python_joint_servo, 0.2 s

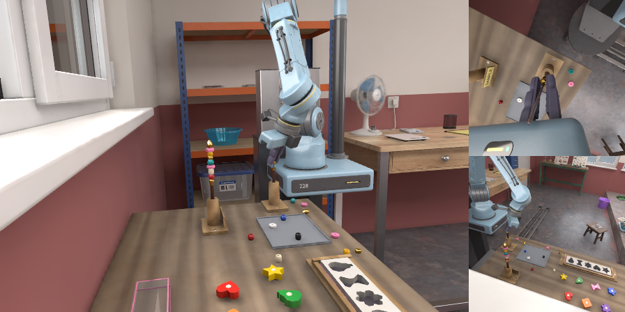R joints 45 27 30 121 -59 69 -44, 383 -201 141, -34 -26 -90, -61 79 1, 10. Torso joints 496. Camera 1278 -432 330, -97 13 -19, 14 99 -4
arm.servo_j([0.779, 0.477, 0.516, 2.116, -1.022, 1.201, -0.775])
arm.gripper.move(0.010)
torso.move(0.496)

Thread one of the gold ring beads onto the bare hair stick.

arm.servo_j([0.770, 0.494, 0.506, 2.129, -1.036, 1.167, -0.733])
arm.gripper.move(0.024)
